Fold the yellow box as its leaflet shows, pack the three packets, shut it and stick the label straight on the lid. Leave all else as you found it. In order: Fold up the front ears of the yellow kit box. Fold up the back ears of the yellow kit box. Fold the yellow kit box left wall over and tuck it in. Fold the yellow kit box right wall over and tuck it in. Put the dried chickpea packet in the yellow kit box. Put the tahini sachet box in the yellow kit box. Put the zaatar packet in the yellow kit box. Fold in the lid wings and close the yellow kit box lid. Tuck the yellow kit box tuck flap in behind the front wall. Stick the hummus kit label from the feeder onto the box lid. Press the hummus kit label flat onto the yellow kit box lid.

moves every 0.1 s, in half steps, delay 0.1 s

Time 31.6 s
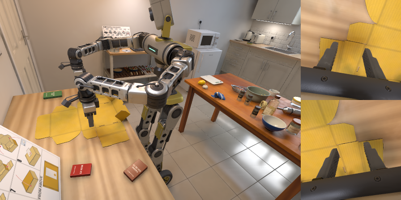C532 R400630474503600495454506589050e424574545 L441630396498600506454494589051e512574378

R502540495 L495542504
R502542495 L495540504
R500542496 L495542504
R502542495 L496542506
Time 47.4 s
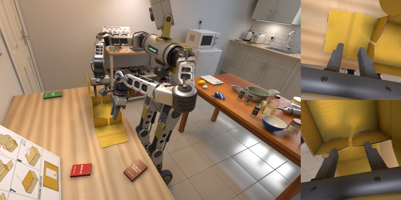C532 R433637474499600499409499460053e423564543 L467625403481598492459500591030e536569369

L534528425509500479500e539494495
L549534440507500482500e540498496
L561530459505500485500
L556526472504500490500
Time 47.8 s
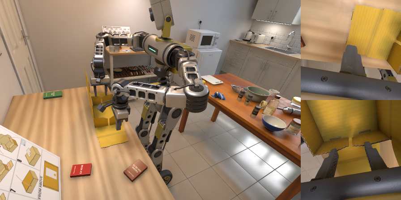C532 R433637474499600499409499460053e423564543 L477631389495600498459500591000e546566367

L540520481503500492500
L520512491
L506504498
hold
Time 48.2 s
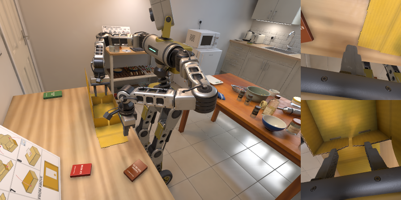C532 R433637474499600499408499460053e423565543 L485635386500600500460500591000e553566367

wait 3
L495502498
hold
L496502500
hold
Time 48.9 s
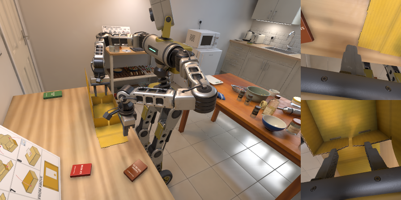C532 R433637474499600499408499460053e423565543 L484635385500600500459500591000e553566367

hold
L484522492
L468546485
L458560483
